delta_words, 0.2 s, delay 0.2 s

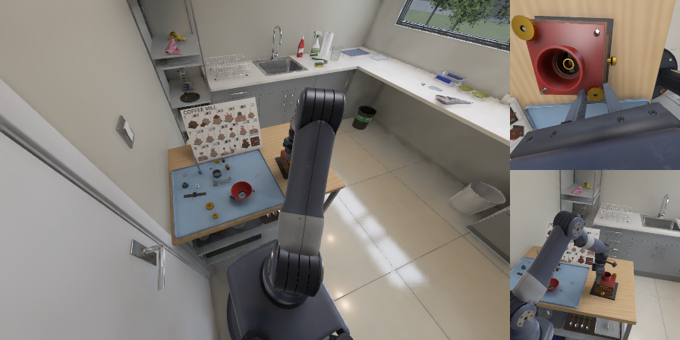R 186 644 604, 0 100 -1, 54 -1 -84, 33. Base. Camera 748, 0 76 64, 100 0 0

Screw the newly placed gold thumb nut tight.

R near 1 ccw 49 B500500500
